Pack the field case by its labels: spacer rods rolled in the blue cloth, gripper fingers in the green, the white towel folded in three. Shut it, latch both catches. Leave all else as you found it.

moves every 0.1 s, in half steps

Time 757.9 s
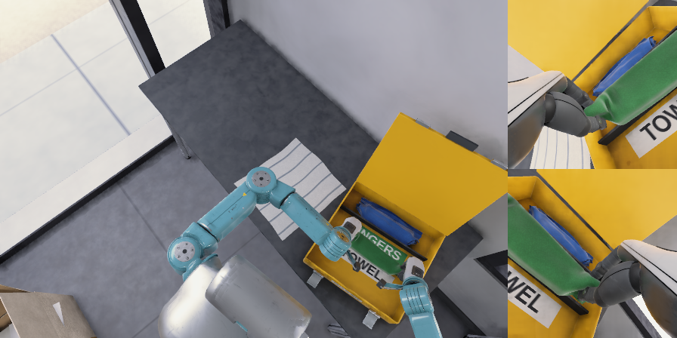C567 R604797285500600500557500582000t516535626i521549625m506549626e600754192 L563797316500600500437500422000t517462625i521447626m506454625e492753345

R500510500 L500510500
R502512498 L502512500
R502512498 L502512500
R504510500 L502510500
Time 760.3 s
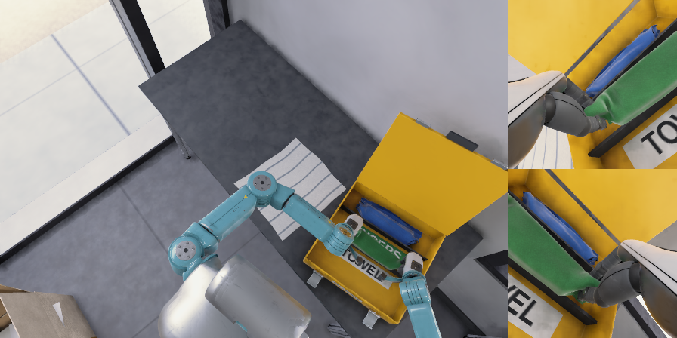C567 R610809290500600500558500582000t516535626i521549625m506549626e600759197 L568809321500600500437500422000t517462625i521447626m506454625e492759344

R506506506 L506506506
R506506506 L506506506
R506506508 L504506508
R506506508 L504506508
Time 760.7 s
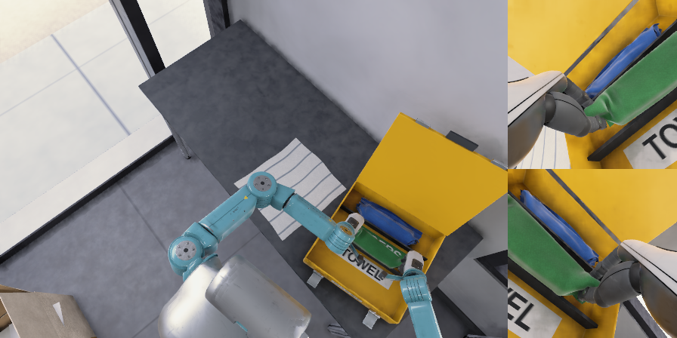C567 R611811292500600500558500582000t516535626i521549625m506549626e600760198 L569810323500600500437500422000t517462625i521447626m506454625e492760344

R506506506 L506506508
R506506506 L506508506
R506506506 L506508506
R504506506 L506506508
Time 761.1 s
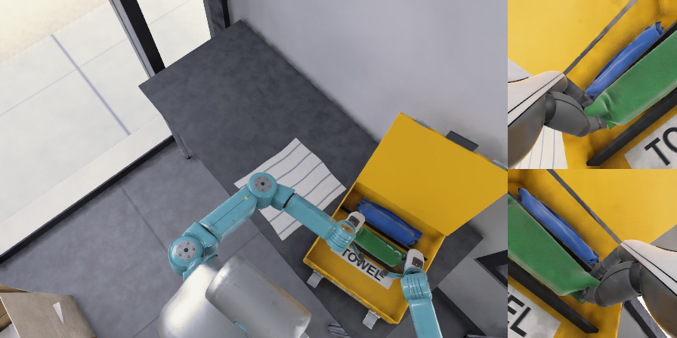C567 R612812293500600500558500582000t516535626i521549625m506549626e600761200 L571812325500600500437500422000t517462625i521447626m506454625e492760344

R506506506 L506506508
R506508506 L504508506
R504510504 L502508504
R502510504 L502510504
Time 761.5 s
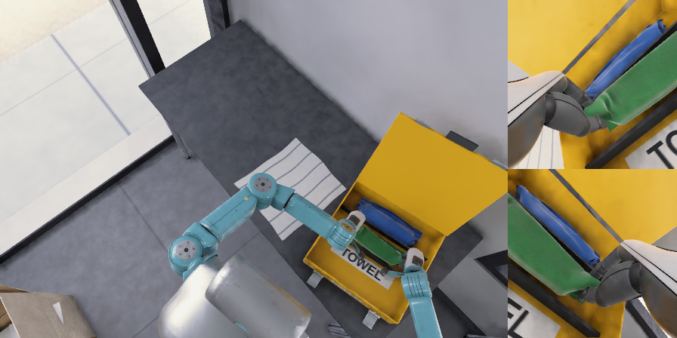C567 R613814294500600500558500582000t516535626i521549625m506549626e600762201 L572814326500600500437500422000t517462625i521447626m506454625e492761344

R502510504 L504510504
R504510504 L504510504
R504510504 L502510504
R502510504 L502510504
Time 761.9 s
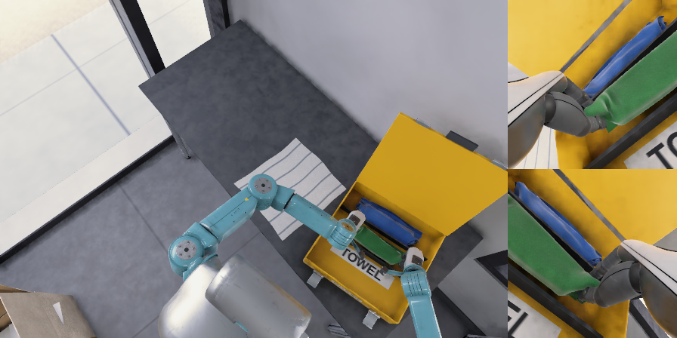C567 R613816295500600500558500582000t516535626i521549625m506549626e600763202 L572816327500600500437500422000t517462625i521447626m506454625e492762343

R502510502 L502510504
R502510502 L502510502
R502510502 L502510502
R502510502 L502510502
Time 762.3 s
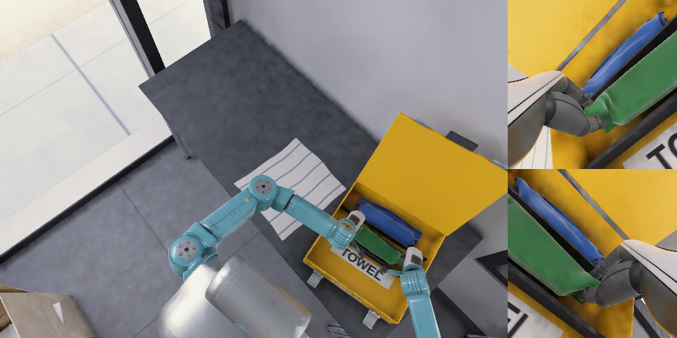C567 R614818296500600500558500582000t516535626i521549625m506549626e600764203 L573818327500600500437500422000t517462625i521447626m506454625e492763343

R502510502 L502510502
R502510502 L502510502
R502510502 L502510502
R502510502 L502510502
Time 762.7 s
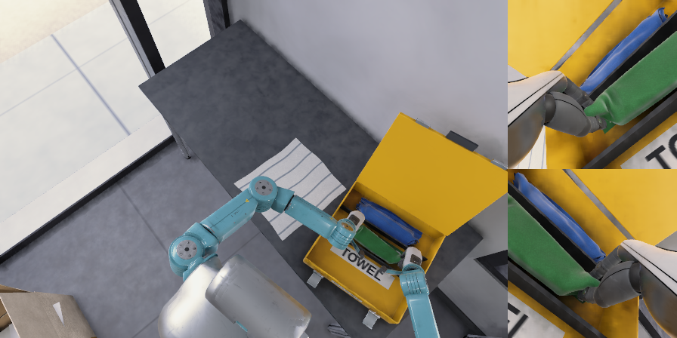C567 R614821296500600500558500582000t516535626i521549625m506549626e600765203 L573821328500600500437500422000t517462625i521447626m506454625e492765342

R502510502e502498504 L502512502
R502512502 L500512502
R502510502 L500510502
R500510502 L502510502
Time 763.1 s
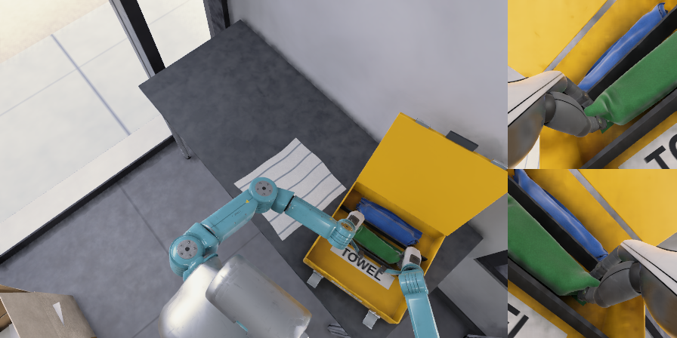C567 R615823297500600500558500582000t516535626i521549625m506549626e600765204 L573823328500600500437500422000t517462625i521447626m506454625e492766342

R502508502 L502508502
hold
hold
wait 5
R500502500 L498502502
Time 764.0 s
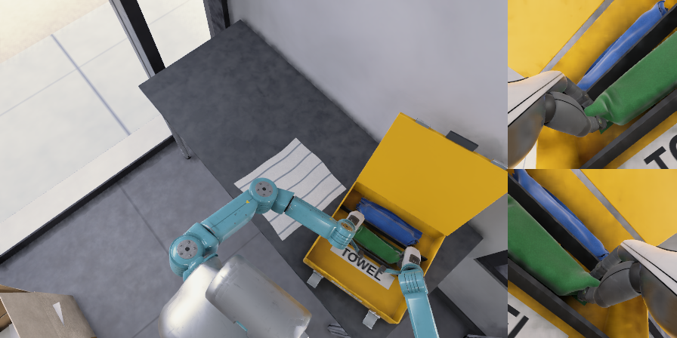C567 R615824297500600500558500582000t516535626i521549625m506549626e599766204 L574824328500600500437500422000t517462625i521447626m506454625e492767342

R500506500 L498506502502500502500
R500508500500498498500 L500508502
R500508500 L502508500
hold
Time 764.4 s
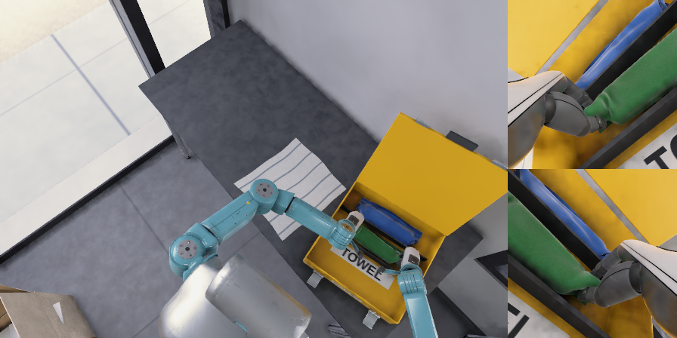C567 R615826297501600500557499582000t516535626i521549625m506549626e599766205 L574826329499600500437500422000t517462625i521447626m506454625e492767341

hold
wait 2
R502498500t503535484 L498498502
R502496500498500502500t502527488i498486493m499494495 L498496502t501476489i499515493m499505496
R502496500t500509496i500504500m498508499 L498494502t499494496i500500498m498492499
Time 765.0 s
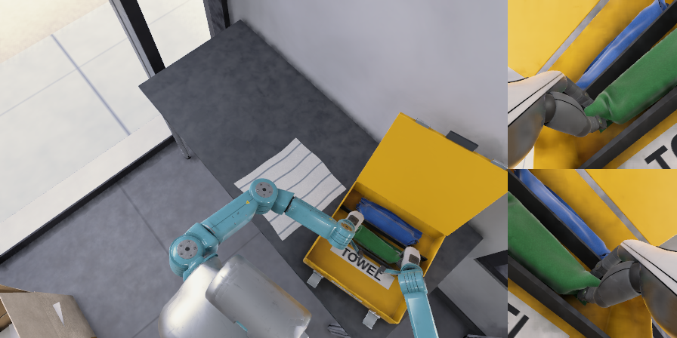C567 R615825297500600499557501582000t517536625i522550626m505549626e599766205 L573825329499600500437500422000t518462625i522447626m506453625e492767341

R502494498t499494499i499514500m498516500 Lt498509499i499488500m498482500
R502494498t498490499i499516500m499515500 L498496502498500498500t497512500i499484501
R502494500500502500500t498487500i499515499m500512500 L498494502t498515501i499487499m499485501
Rt499494500i500507500m500505500 L500496500t499507500i500495499m500494500
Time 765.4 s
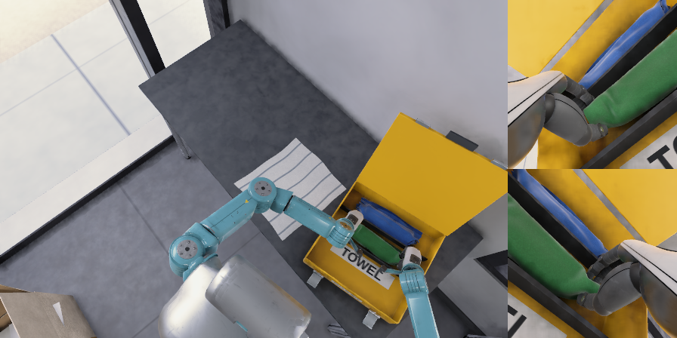C567 R615824297500600499558501581025t515527624i521567625m504566625e599766205 L573824329500600500437500422025t515473624i521432626m504434625e491767342

Ri500501500 Lt500502500i500501499m500498500
Lt500499500
Rm500499500
hold
R500498500t501497500i500503500m500503500 Lt500503500i500497500m500497500
R500492498t501495500i500506500m500506500 L498492500t500506500i500494500m500494500
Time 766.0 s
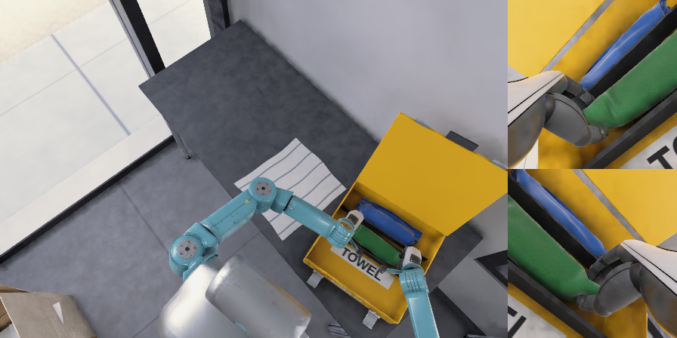C567 R615824297500600499558501581026t515526624i521567625m504567625e600765205 L573824329500600500437500422025t515474624i521433625m504433625e491767342

R502482498i500505500 L498482502
R502470498502498500500 L498470502
R502462496 L498462502502500502500
R500458496 L498458500
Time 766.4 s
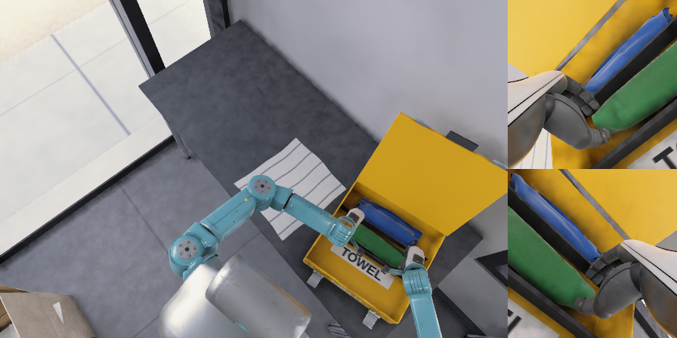C567 R616818297500600500557500582035t515522624i521572625m504572625e600763203 L573818330500600500437500422036t515479624i521428625m504428625e491764343

R500456496 L496458498e500472508
R498458494 L496456498
R496458494 L496458496
R496464496 L496464496
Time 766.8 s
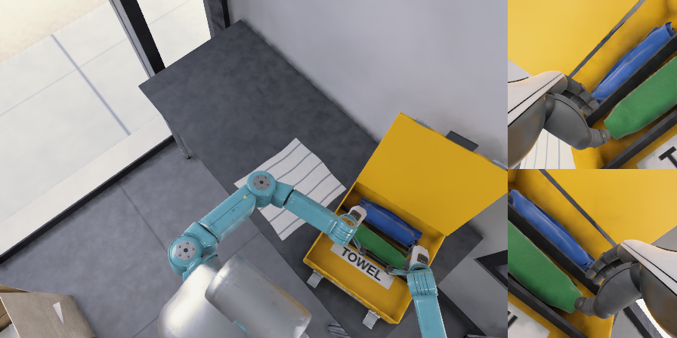C567 R615809295500600500557500582035t515522624i521572625m504572625e601759202 L572809329500600500437500422036t515479624i521428625m504428625e491759345

R498468498 L496468496
R498476496 L498474496
R498484496 L498482498
R500492498
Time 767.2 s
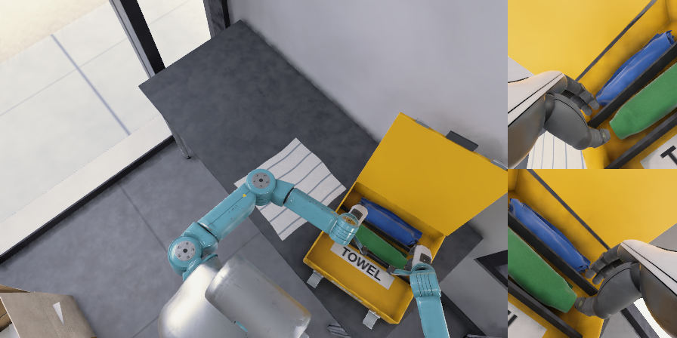C567 R615804295500600500557500582035t515522624i521572625m504572625e601758201 L571804328500600500437500422036t515479624i521428625m504428625e491756345

R500496500 L500498500
hold
hold
R492490492 L493490490498500500500
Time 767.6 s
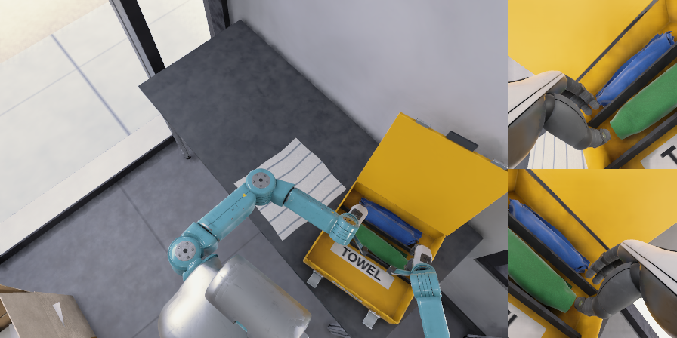C567 R615803294500600500557500582035t515522624i521572625m504572625e601757201 L571803328500600500437500422036t515479624i521428625m504428625e491756345

R483478479498500500500 L483478477
R474466464498500502500 L474466464498500502500
R467460456496500504500e500472464 L467460456496500504500e502478502
R461464450494500504500 L461464448496500504500e502480502
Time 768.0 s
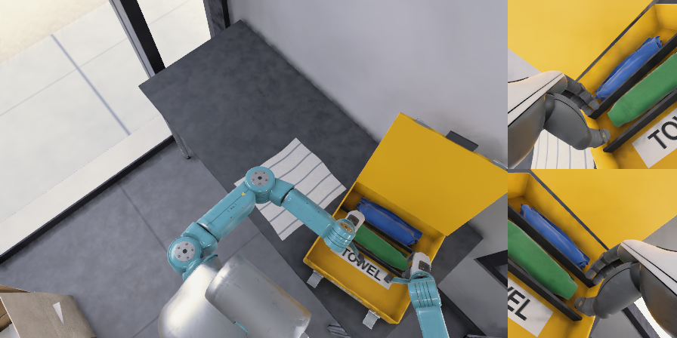C567 R609795286499600498557502582035t515522624i521572625m504572625e601754195 L565796320499600498437497423036t515479624i521428625m504428625e491754346

R457472445 L457472445496500504500e504476500
R455482441496500504500 L457482441496500504500e508464498
R456490437494500506500 L456488437496500506500e510454495
R454494437492500506500 L454492437494500506500e513452489
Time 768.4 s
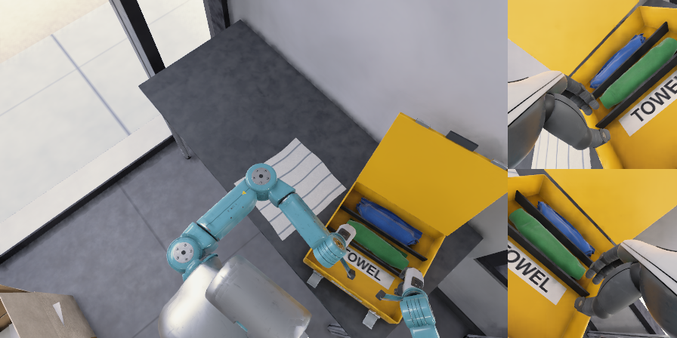C567 R599792273496600495557506582035t515522624i521572625m504572625e599750185 L555792307496600495437494423036t515479624i521428625m504428625e493747346

R453494439494500504500 L453494439494500506500e511450489
R459496446494500504500 L457496445e513448485
R465496452496500504500 L465496452496500504500e511450485
R474496464496500504500 L474496462496500504500e509466486
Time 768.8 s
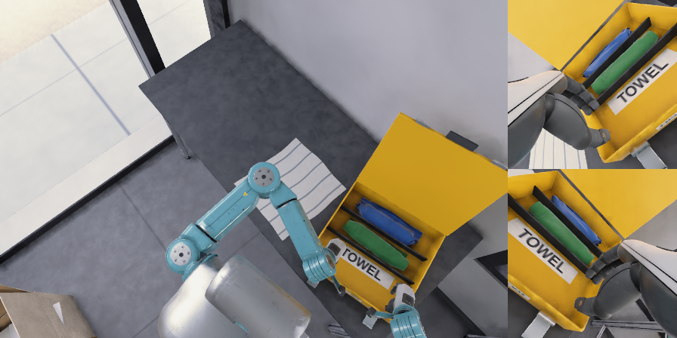C567 R590791262494599492557510581035t515522624i521572625m504572625e595747175 L546791295494599492437490423036t515479624i521428625m504428625e495736343

R481498475 L481496475
R491500487498500502500 L491500487498500502500
hold
R500500500
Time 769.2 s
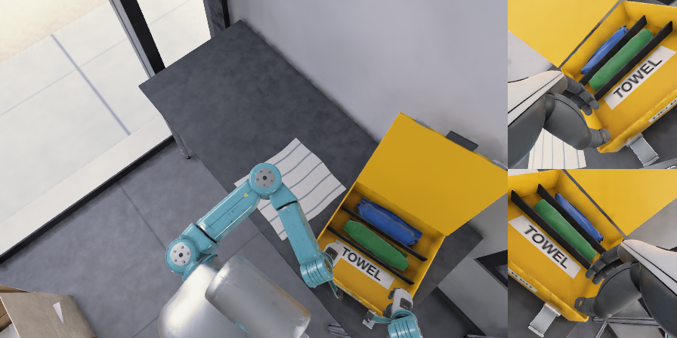C567 R588791260493599490557512581035t515522624i521572625m504572625e594746173 L544791293493599491437488423036t515479624i521428625m504428625e496734341

hold
hold
B499506499
B498516496
B497528493
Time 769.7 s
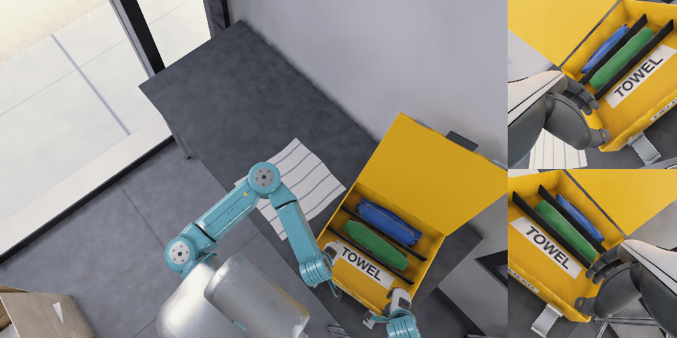C567 R586791260493599491558512581035t515522624i521572625m504572625e591746174 L543791294492599491437488423036t515479624i521428625m504428625e494734343

B495538490
B494547488
B493554486
B493559485
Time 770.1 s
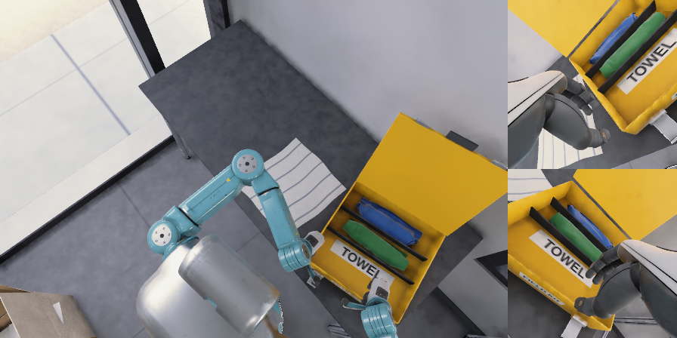C567 R573791267493599491560512579035t515522624i521572625m504572625e573746182 L530791302492599491435488425036t515479624i521428625m504428625e482734354

B493562484
B493563484
B492562484
B493558485
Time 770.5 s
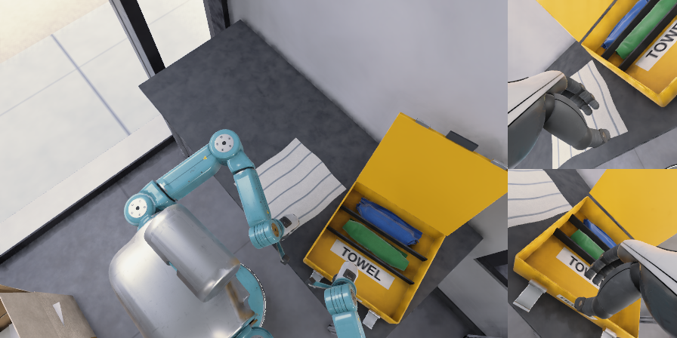C567 R550791281492599491564512576035t515522624i521572625m504572625e548746194 L509791318492599491430488429036t515479624i521428625m504428625e465734371

R500500500 B493553486
B494547488
B495538490
B497528492
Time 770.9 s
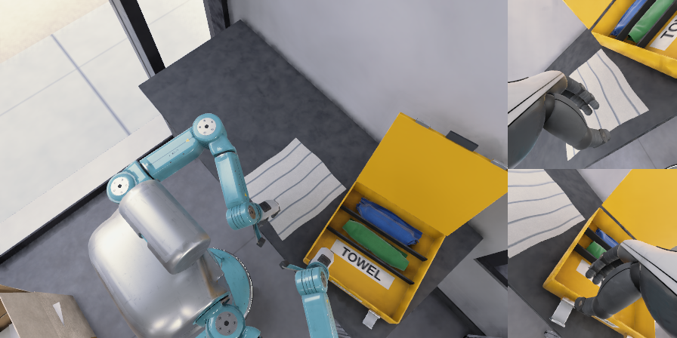C567 R534790291492599491567512573035t515522624i521572625m504572625e529746204 L494791330492599491428488432036t515479624i521428625m504428625e453734384

B498517495
B499507498
hold
hold
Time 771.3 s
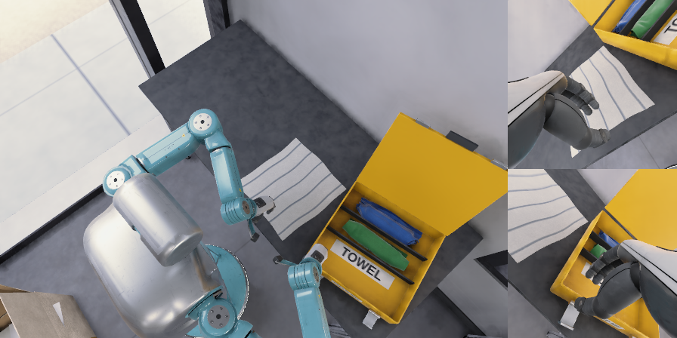C567 R531791293492599491568512572035t515522624i521572625m504572625e525746206 L492791332491599492427488433036t515479624i521428625m504428625e451734387

hold
hold
hold
hold
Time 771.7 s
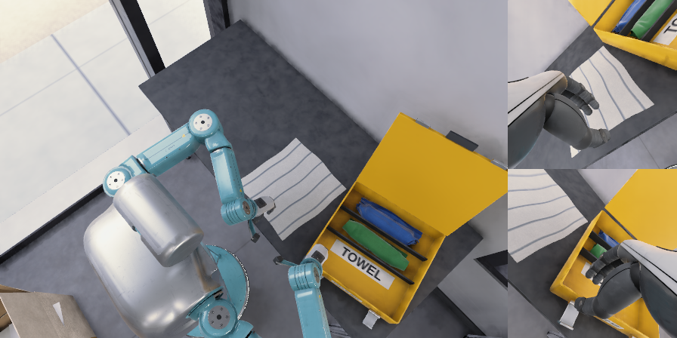C567 R531791293492599491568512573035t515522624i521572625m504572625e525746206 L492791332491599492427488433036t515479624i521428625m504428625e451734387

R497502514t500497500i500502500m500502500 L499502516t500502500i500498500m500498500
R494506528502502498500 L496506534502502498500
R491510546502504496500 L493512554502504496500
R489514557502506496500 L490512566502504496500
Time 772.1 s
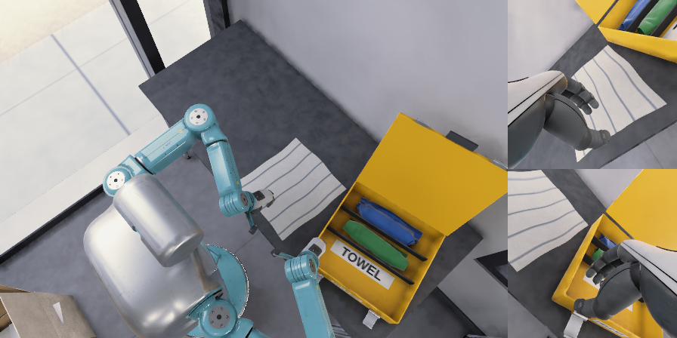C567 R530792299493599492569510572040t515520624i521574625m504574625e528748212 L491792339493599493426490434039t515480624i521426625m504426625e447735392

R486514563504506496500 L490514572502504498500
R486514563504504496500 L492514574504504498500
R486514561504504496500 L492512574504506496500
R488514561504506496500 L490514574504506496500e439500549
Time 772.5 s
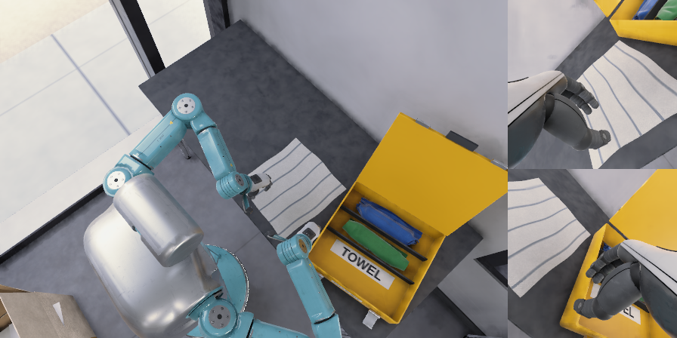C567 R527795314496600496572506569040t515519624i521574625m504574625e535753228 L489795357495600496423493437040t515481624i521426625m504426625e436737404

R486514561502506496500 L490514574502504496500e440500541
R486514561502504496500 L492514572502504496500
R486514563504504496500 L492514572504504496500
R488514561504504496500e504510566 L490514572504504496500
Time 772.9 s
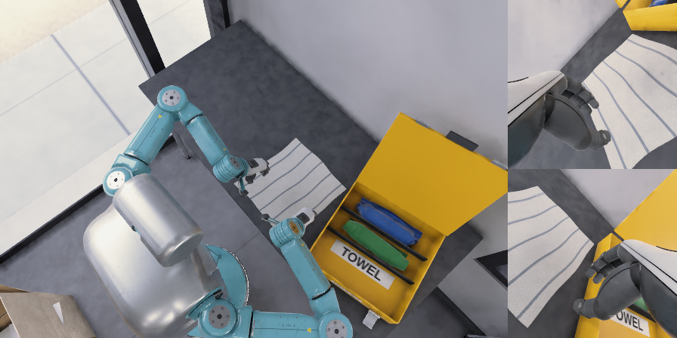C567 R524799328498600498575503566040t515519624i521574625m504574625e537758244 L488798372498600498421497439040t515481624i521426625m504426625e423738412

R489512555504504496500 L490512566502504496500
R489508547504504498500 L493510558502504496500
R492508536502504498500 L495508544
R495506524 L496504530
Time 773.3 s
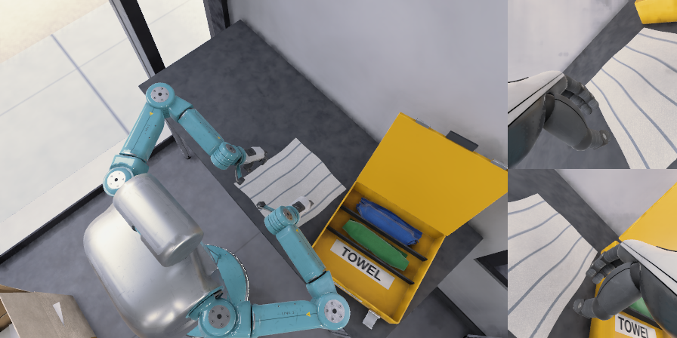C567 R522800337500600499577501564040t515519624i521574625m504574625e537759255 L486800384500600499419499441040t515481624i521426625m504426625e412740417

R497504514 L499502514502500500500
L500500504
L500500500
hold
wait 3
